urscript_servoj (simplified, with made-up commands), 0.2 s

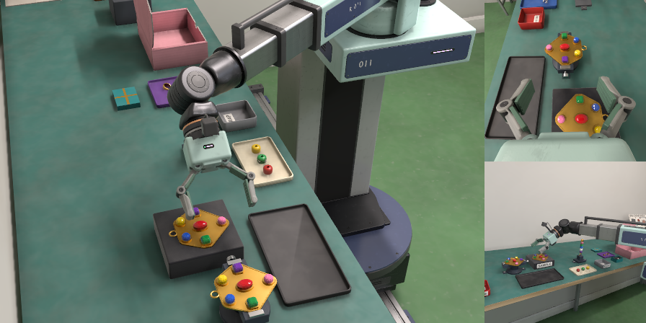R joints 58 87 84 87 54 -63 106, 574 -533 115, 84 1 -55, 1 -100 0, 96. Torso joints 580. Camera 1377 -742 858, -76 23 -61, 29 96 0
servoj([1.0146, 1.5223, 0.084, 0.087, 0.9397, -1.0944, 1.8491])
rq_move(0)
set_torso([0.580])

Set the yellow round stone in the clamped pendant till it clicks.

halt
